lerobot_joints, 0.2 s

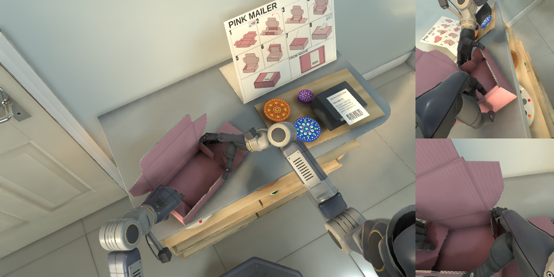R joints 33 21 -36 85 61 -69 13, 510 -53 44, -20 79 -58, 98 16 -11, 96, tips 25 -25 115, 22 129 111, 3 131 115, -12 122 112, -28 117 93. L joints 59 25 -68 107 53 -80 -50, 438 112 43, 17 -4 -98, -35 93 -10, 23, tips 15 -20 124, 15 -72 125, 6 -44 73, -10 -40 67, -21 -39 59. Torso joints 551. Base. Camera 166 83 915, 43 -17 -89, -46 -88 -6
{"right_j1.pos": 32.9, "right_j2.pos": 20.7, "right_j3.pos": -36.3, "right_j4.pos": 85.0, "right_j5.pos": 61.0, "right_j6.pos": -68.5, "right_j7.pos": 12.5, "right_grip.pos": 100, "right_thumb_x.pos": 24.9, "right_thumb_y.pos": -25.1, "right_thumb_z.pos": 114.8, "right_index_x.pos": 22.0, "right_index_y.pos": 128.8, "right_index_z.pos": 110.5, "right_middle_x.pos": 3.2, "right_middle_y.pos": 131.0, "right_middle_z.pos": 115.1, "right_ring_x.pos": -12.1, "right_ring_y.pos": 122.3, "right_ring_z.pos": 112.1, "right_little_x.pos": -28.0, "right_little_y.pos": 116.5, "right_little_z.pos": 92.8, "left_j1.pos": 59.2, "left_j2.pos": 25.4, "left_j3.pos": -68.5, "left_j4.pos": 106.9, "left_j5.pos": 53.3, "left_j6.pos": -80.1, "left_j7.pos": -49.7, "left_grip.pos": 24, "left_thumb_x.pos": 15.0, "left_thumb_y.pos": -20.2, "left_thumb_z.pos": 124.3, "left_index_x.pos": 15.2, "left_index_y.pos": -72.5, "left_index_z.pos": 125.4, "left_middle_x.pos": 6.5, "left_middle_y.pos": -43.7, "left_middle_z.pos": 72.6, "left_ring_x.pos": -9.9, "left_ring_y.pos": -40.2, "left_ring_z.pos": 66.6, "left_little_x.pos": -21.4, "left_little_y.pos": -38.9, "left_little_z.pos": 59.2, "t1.pos": 551.3, "forward.pos": 0.0, "left.pos": 0.0, "turn_left.pos": 0.0}

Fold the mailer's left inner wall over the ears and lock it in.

{"right_j1.pos": 32.8, "right_j2.pos": 20.3, "right_j3.pos": -36.3, "right_j4.pos": 84.9, "right_j5.pos": 61.1, "right_j6.pos": -68.0, "right_j7.pos": 11.7, "right_grip.pos": 100, "right_thumb_x.pos": 21.3, "right_thumb_y.pos": -21.2, "right_thumb_z.pos": 116.8, "right_index_x.pos": 21.4, "right_index_y.pos": 122.6, "right_index_z.pos": 114.6, "right_middle_x.pos": 3.2, "right_middle_y.pos": 131.7, "right_middle_z.pos": 114.4, "right_ring_x.pos": -12.1, "right_ring_y.pos": 122.1, "right_ring_z.pos": 112.2, "right_little_x.pos": -28.0, "right_little_y.pos": 117.5, "right_little_z.pos": 91.9, "left_j1.pos": 58.1, "left_j2.pos": 26.2, "left_j3.pos": -68.8, "left_j4.pos": 106.2, "left_j5.pos": 51.6, "left_j6.pos": -80.6, "left_j7.pos": -48.2, "left_grip.pos": 22, "left_thumb_x.pos": 15.0, "left_thumb_y.pos": -20.8, "left_thumb_z.pos": 124.0, "left_index_x.pos": 15.4, "left_index_y.pos": -70.1, "left_index_z.pos": 125.1, "left_middle_x.pos": 5.5, "left_middle_y.pos": -42.7, "left_middle_z.pos": 76.6, "left_ring_x.pos": -10.0, "left_ring_y.pos": -41.0, "left_ring_z.pos": 66.2, "left_little_x.pos": -20.3, "left_little_y.pos": -39.0, "left_little_z.pos": 59.6, "t1.pos": 550.7, "forward.pos": 0.0, "left.pos": 0.0, "turn_left.pos": 0.0}
